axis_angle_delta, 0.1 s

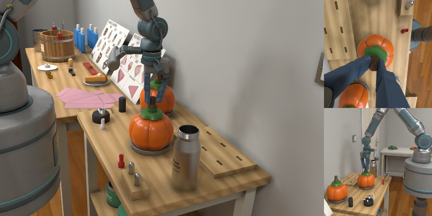R 492 115 184, 0 0 -100, -96 28 0, 20. Base. Camera 129 -902 622, 34 85 -40, 93 -35 5

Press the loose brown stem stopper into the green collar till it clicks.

position: -0.1 -0.1 -1.5; rotation: -0.02 1.00 -0.04 0.5; gripper: 0.0
base: 0.0 0.0 0.0
